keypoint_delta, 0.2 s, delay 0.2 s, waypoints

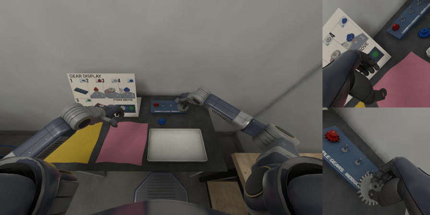R 147 571 450, 0 100 -1, -21 1 98, 14, tips 15 32 124, 21 61 126, 3 60 125, -12 54 122, -28 56 109. L -229 504 295, 0 100 0, -25 0 -97, 46, tips 15 -16 124, 21 -77 125, 4 -77 125, -12 -78 122, -28 -80 109. Base. Head 0 53. Camera 668, 0 80 60, 100 0 0

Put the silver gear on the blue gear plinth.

R417503538497500516503499489t501514496i499491497m501496498r500501500l500500500 L500500500499500495502500504t500500500i500500500m500500500r500500500l500501500 B500500500
